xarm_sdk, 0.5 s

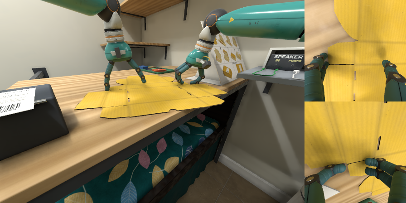R 652 -225 845, 25 20 -95, -8 98 19, 40, tips 0 -29 129, 12 28 130, -12 28 130. L 624 45 865, 12 -11 -99, 11 -99 12, 126, tips 0 75 145, 12 -74 147, -12 -74 147. Base. Head -7 25. Camera 191 -11 978, 90 -11 -42, -12 -99 0
right.set_servo_cartesian([651.7, -224.7, 845.5, 168.9, 15.2, -178.1])
right.set_gripper_position(268)
right.move_thumb(0.0, -28.8, 129.1)
right.move_index(11.5, 28.0, 130.4)
right.move_middle(-11.5, 28.0, 130.4)
left.set_servo_cartesian([624.3, 44.7, 864.9, 173.1, -6.3, 7.1])
left.set_gripper_position(850)
left.move_thumb(0.0, 75.2, 145.5)
left.move_index(11.5, -74.2, 146.5)
left.move_middle(-11.5, -73.6, 147.0)
base.move(0.0, 0.0, 0.0)
head.move(-7.0, 24.9)

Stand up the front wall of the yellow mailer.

right.set_servo_cartesian([596.0, -235.9, 840.6, 170.3, 7.8, -182.3])
right.set_gripper_position(288)
right.move_thumb(0.0, -31.9, 131.1)
right.move_index(11.5, 27.8, 129.8)
right.move_middle(-11.5, 27.8, 129.8)
left.set_servo_cartesian([619.0, 34.3, 864.0, 172.7, -6.6, -2.2])
left.move_index(11.5, -74.0, 146.6)
left.move_middle(-11.5, -69.1, 148.2)
head.move(-7.1, 24.9)
